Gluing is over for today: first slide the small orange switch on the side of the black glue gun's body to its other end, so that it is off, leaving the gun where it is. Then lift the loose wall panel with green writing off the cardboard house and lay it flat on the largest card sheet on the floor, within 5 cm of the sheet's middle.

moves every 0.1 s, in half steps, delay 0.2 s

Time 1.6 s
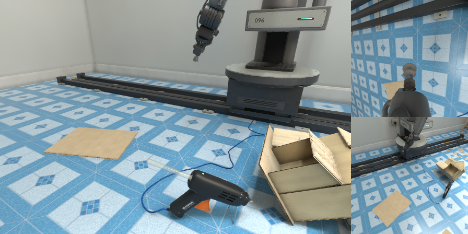C523 R518526474478582554588541474040e563406433

hold
B500495500
B500482500
B500468500
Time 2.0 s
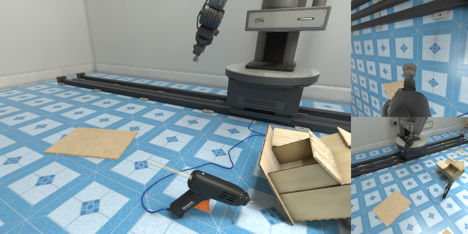C523 R518526475478582554588541474040e563406433

B500463500
B500471500
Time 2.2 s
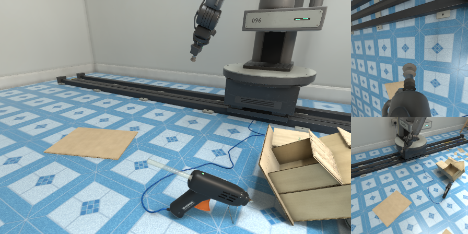C523 R512526478478582554588541474040e557406436

B500486500
hold
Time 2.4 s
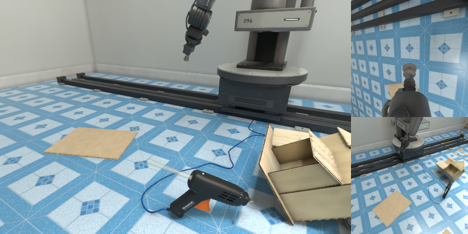C523 R506526482478582553588540474040e551406440

hold
hold
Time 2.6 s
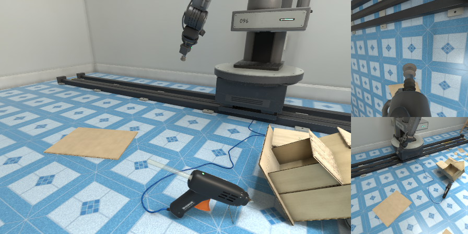C523 R505526482478582553588540474040e550406441

hold
hold
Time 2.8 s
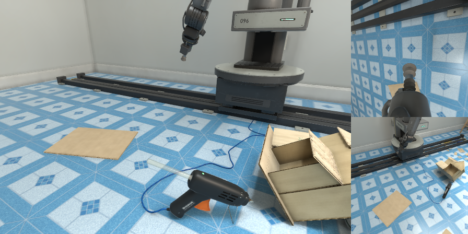C523 R505526482478582553588541474040e551406440

hold
R500510500e500510500
R500526500e500526500
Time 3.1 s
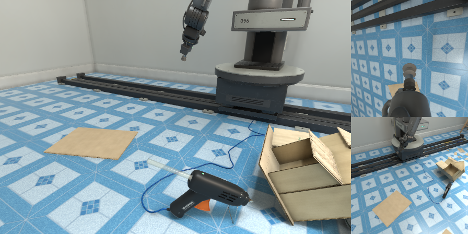C523 R505526482478582553588541474040e551406440

R500540500e500540500
R500548500e498548499
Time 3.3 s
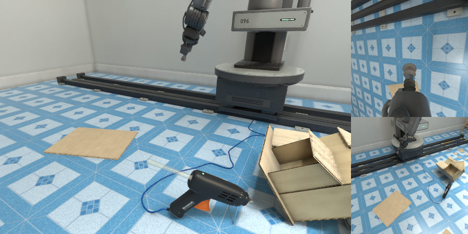C523 R505527482478582553588541474040e551407440

R500550500e499550497
R500546500e498546499
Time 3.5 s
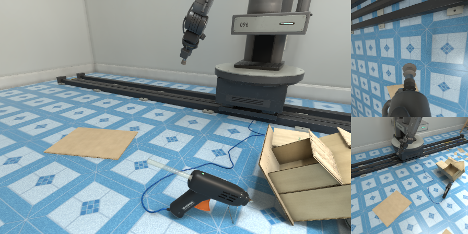C523 R505531482478582554588541474040e550412440

R500540500e500540500
R500534500e502536501
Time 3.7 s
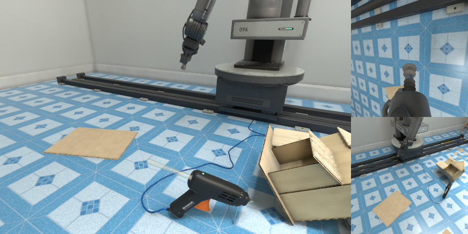C523 R505537482478582553588541474040e550417440

R500524500e502526504
R500510500
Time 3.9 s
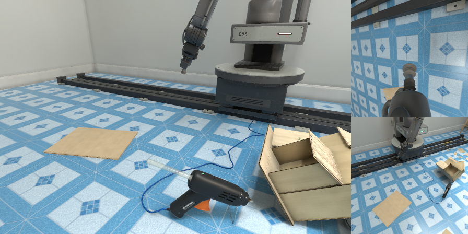C523 R505541482478582554588541474040e550422440

hold
hold
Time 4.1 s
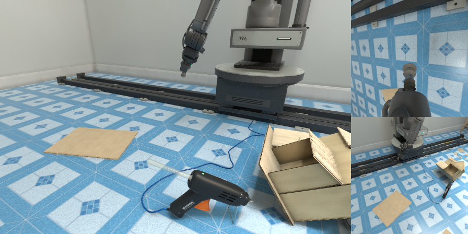C523 R505545482478582554588541474040e551425440

hold
hold
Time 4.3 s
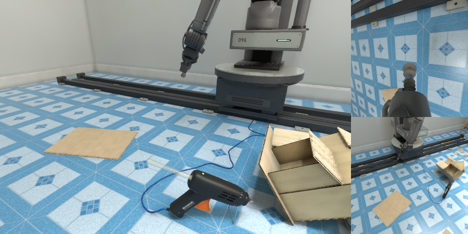C523 R505544482478582554588541474040e551425440

hold
R497504493496502502500
R495514478491506506500
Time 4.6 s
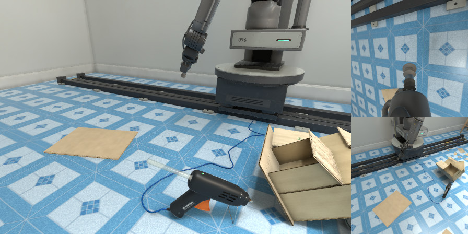C523 R505544482478582554588541474040e551425440

R490526460485510512500
R486536441477516516500e496520495
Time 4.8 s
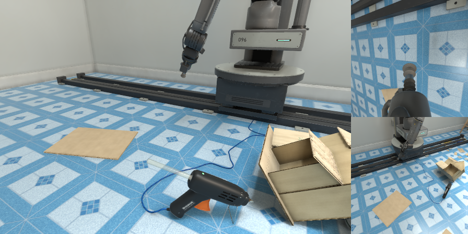C523 R505545481478582552587541472040e551426440

R485544421468522520500e496520495
R486550402460528521500e498526492
